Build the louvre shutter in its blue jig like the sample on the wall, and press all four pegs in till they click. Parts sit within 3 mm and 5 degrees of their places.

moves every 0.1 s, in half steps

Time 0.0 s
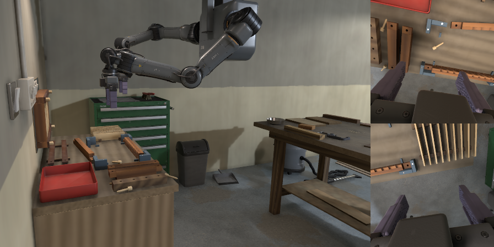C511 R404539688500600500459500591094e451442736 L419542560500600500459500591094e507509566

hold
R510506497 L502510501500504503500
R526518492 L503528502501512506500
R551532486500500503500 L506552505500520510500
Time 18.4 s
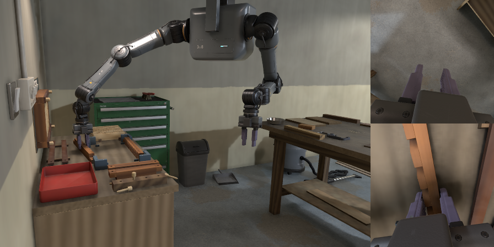C511 R366607610500600500416500446026e413484639 L574584555498599489415504553034e620520638

R500500500500500500471
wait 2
R500496500
R500480500
R500456497
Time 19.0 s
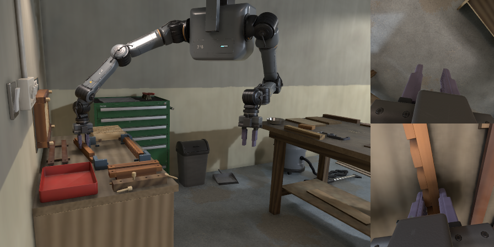C511 R366605610500600500416500446025e412482640 L575584555498599489415504553034e620520638

R504428495
R519414489501504498500e468424541
R548438471501510498500e481442528
R574476456500514500500e491474511
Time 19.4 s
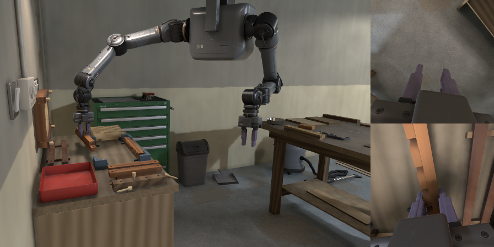C511 R371590607500600500414500449025e406468648 L574584555497599489415504553034e620519638

R578504454500514500500
R565514462500514497500
R543518473498510499500
R525518484500504500500
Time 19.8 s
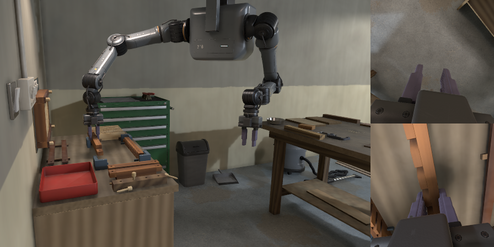C511 R385592599500600500409500458025e407470647 L574584555498599489415504553034e620519638

R510510493
hold
hold
hold
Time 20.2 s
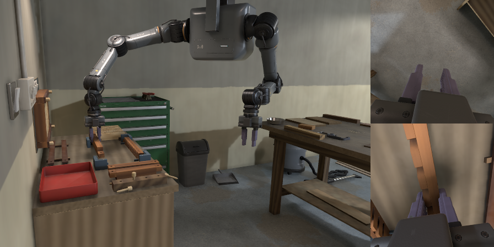C511 R386594598500600500409500458025e407471645 L574584555498599489415504553034e620519638

R500506500500502500500
R500512500
R500518500
R500520500
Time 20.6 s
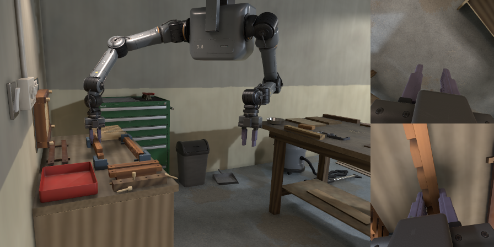C511 R386596598500600500409500459026e408473644 L574584555498599489415504553034e620519638

R500524500
R498526499
R499528502
R500528500
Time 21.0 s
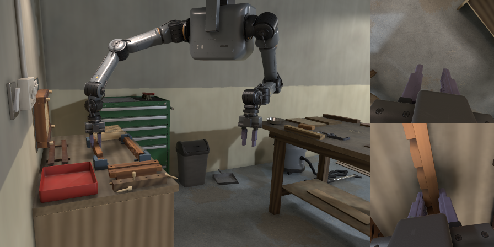C511 R386602598500600500409500459026e410477642 L574584555498599489415504553034e620519638

R500524500
R500518500
R500510500
hold
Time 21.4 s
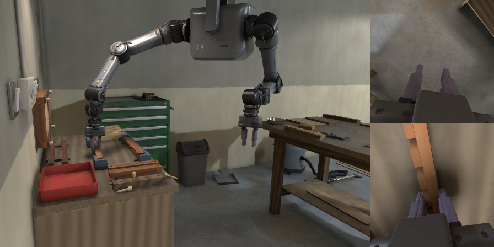C511 R387607598500600500409500459026e412480640 L574584555498599489415504553034e620519638

hold
hold
R500502500498500499510
hold
hold
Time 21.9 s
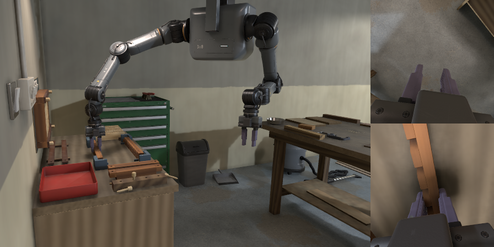C511 R387607598500600500409500459025e412480640 L574584555498599489415504553034e620519638

hold
hold
hold
R500488500
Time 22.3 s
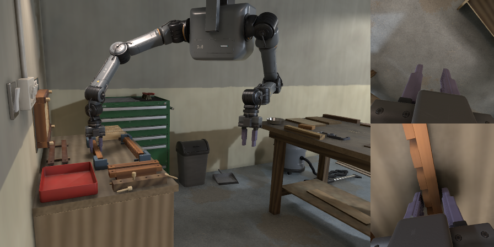C511 R387607598500600500409500459035e412480640 L574584555498599489415504553034e620519638

R500466500
R505452491499506502500
R513450477496518502500e485466516
R524462463493528500500e491476511
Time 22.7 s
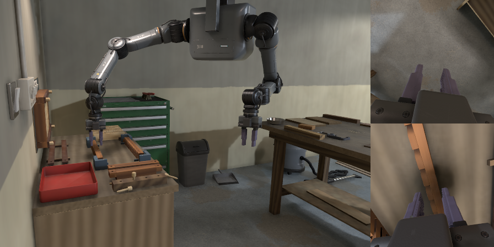C511 R388598595499600498406499465036e408474644 L574584555497599489415504553034e620519638

R528478456491534498500e496492505
R528488456490534500482
R528490454490534500500
R528490454490536500500
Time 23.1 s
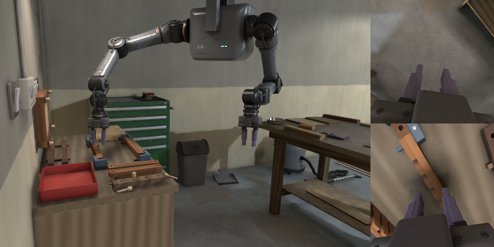C511 R395594584498599490400498495030e408474645 L574584555498599489415504553034e620520638

R528490454492536501500
R528490454492534501500
R528490454490534500500
R527490455490536500500
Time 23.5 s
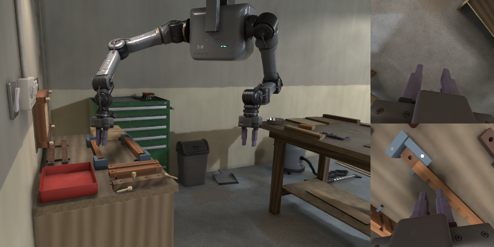C511 R401591574494599484403498522018e409476643 L574584555498599489415504553034e620520638

R528488454490534500500
R526490457490532500500
R524492463492530501500e506504482
R519492472493524502500
